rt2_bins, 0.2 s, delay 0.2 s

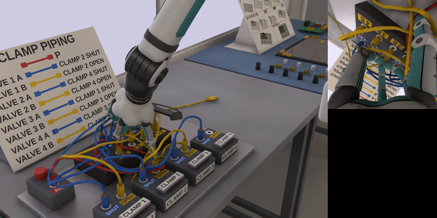R 595 270 94, 49 -23 -84, 43 90 0, 3, tips 0 -9 133, 99 -32 140, 4 8 133, -7 7 133, -99 -32 139. Base. Camera -2 843 558, 57 -69 -45, -77 -64 -1

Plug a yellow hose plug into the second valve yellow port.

0 128 128 127 128 128 128 255 128 129 127 128 128 128 128 127 128 128 127 127 128 128 128 128 128 128
